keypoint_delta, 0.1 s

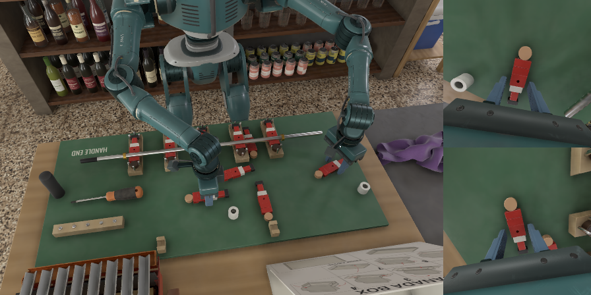R -38 802 460, 0 100 0, -15 0 99, 44. L 349 803 566, 0 100 0, -49 0 87, 44. Base. Camera 1655, 0 79 62, 100 0 0

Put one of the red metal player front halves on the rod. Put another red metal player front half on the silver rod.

R500508500494500540506500460 L500508500519500465481500535 B500500500
